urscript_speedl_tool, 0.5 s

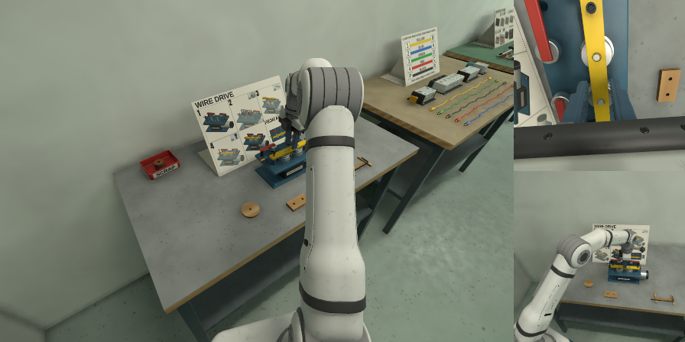R 128 549 731, 0 100 1, 57 0 -82, 26. Base. Camera 696, 0 69 73, 100 0 0

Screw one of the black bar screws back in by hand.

speedl(in_tool([-0.135, 0.000, -0.056, 0.00, 0.00, -0.25]), a=5)
rq_move(209)
set_base([0.000, 0.000, 0.000])
